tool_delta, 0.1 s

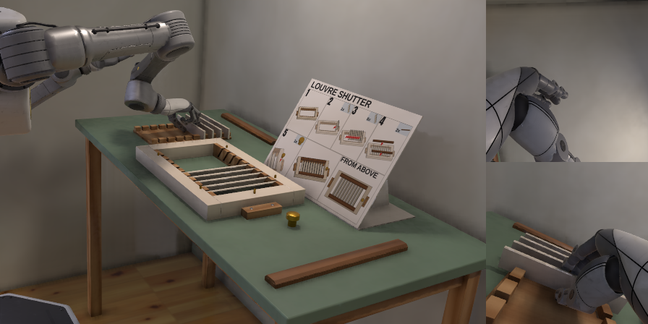R -149 548 1868, 30 87 39, 81 -44 37, 19, tips 17 42 134, 26 78 137, 7 77 137, -11 43 72. L -359 279 1902, 76 -56 -33, -45 -8 -89, 104, tips 9 10 133, 25 -112 135, 6 -113 135, -11 -113 131. Base. Camera 577, 3 33 94, 100 -8 0

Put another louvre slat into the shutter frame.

R500500500500500500481t506527488i499493499m499494498r500500501 L500500500500500500500
